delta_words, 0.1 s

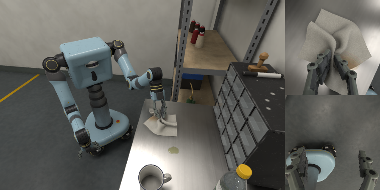R -377 914 547, -8 99 12, -83 0 -55, 104. L 84 592 564, 14 88 -46, -96 1 -26, 8. Camera 1482, -2 62 79, 100 3 0

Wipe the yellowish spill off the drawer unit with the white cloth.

R right 0 tipaway 0 L right 46 down 2 away 2 tipnear 1 ccw 10 close 3
